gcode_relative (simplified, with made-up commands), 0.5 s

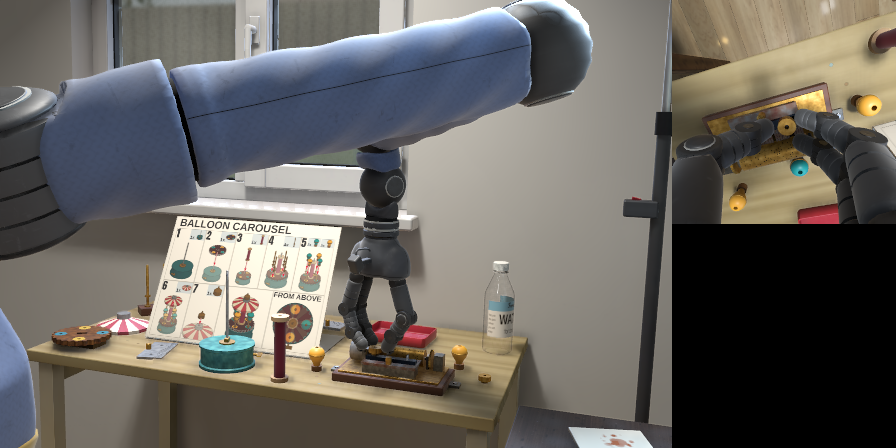R 759 -321 75, 0 1 -100, 23 97 1, 21, tips 0 -23 177, 15 21 178, -15 21 178. Camera -418 -803 446, 89 43 -14, 43 -90 2

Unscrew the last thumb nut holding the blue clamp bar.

G91 G1 X-2.0 Y1.9 Z0.6 A-0.1 B0.1 C-52.1 S21.3
